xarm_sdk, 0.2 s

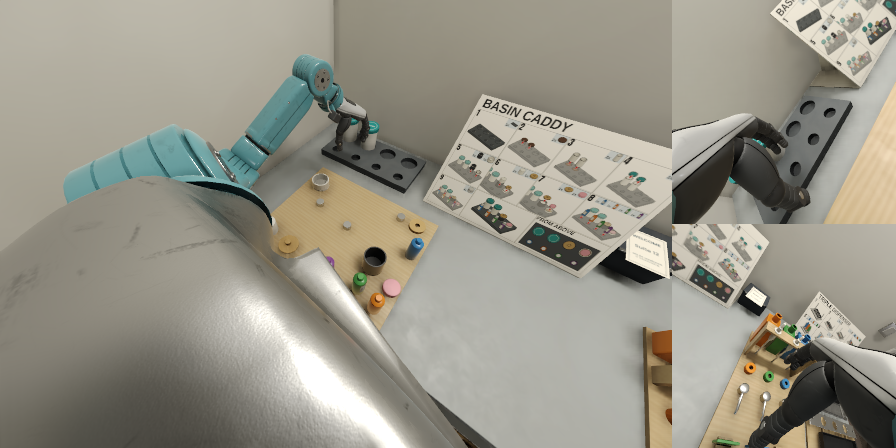R 461 -371 201, 1 0 -100, 100 0 1, 96, tips 15 -12 123, 21 106 124, 4 106 125. L 470 510 129, 0 0 -100, -100 0 0, 66, tips 15 -6 124, 21 -87 126, 4 -87 126. Base. Camera 106 59 538, 32 47 -82, 83 -56 0
right.set_servo_cartesian([461.2, -370.7, 201.5, 179.5, 0.2, 90.1])
right.set_gripper_position(850)
right.move_thumb(15.0, -12.0, 123.1)
right.move_index(21.2, 105.6, 124.3)
right.move_middle(4.0, 106.3, 125.3)
left.set_servo_cartesian([469.6, 510.4, 129.0, -179.9, 0.0, -90.1])
left.set_gripper_position(583)
left.move_thumb(14.9, -6.4, 124.4)
left.move_index(21.3, -87.3, 125.6)
left.move_middle(3.8, -87.3, 125.6)
base.move(0.0, 0.0, 0.0)

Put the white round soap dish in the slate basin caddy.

right.set_servo_cartesian([461.1, -370.7, 201.7, 179.5, 0.2, 90.1])
left.set_servo_cartesian([424.9, 510.6, 114.0, -180.1, -0.1, -90.2])
left.set_gripper_position(585)
left.move_thumb(14.9, -6.6, 124.4)
left.move_index(21.0, -87.1, 125.6)
left.move_middle(4.1, -87.3, 125.6)
